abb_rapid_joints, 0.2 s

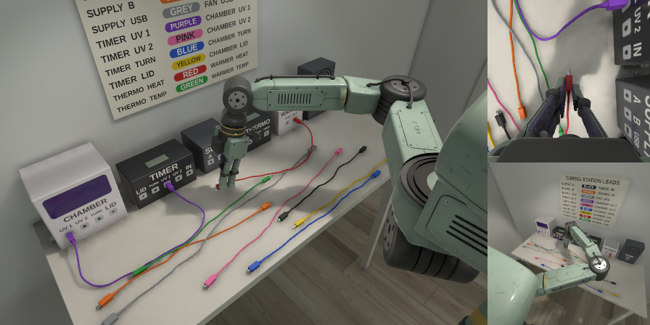R joints 57 94 -87 109 101 -82 -30, 709 31 52, 3 20 -98, 99 -15 0, 11. Torso joints 592. Base. Camera 156 394 647, 61 -48 -63, -63 -77 -3
MoveAbsJ [56.8,93.9,-86.5,108.6,100.6,-81.7,-29.9], vmax, fine, tool0;
g_MoveTo 10.7;
Set_torso [591.8];
Set_base [0.0,0.0,0.0];

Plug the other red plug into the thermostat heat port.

MoveAbsJ [60.8,96.7,-84.6,108.4,102.2,-81.8,-20.7], vmax, fine, tool0;
g_MoveTo 0.0;
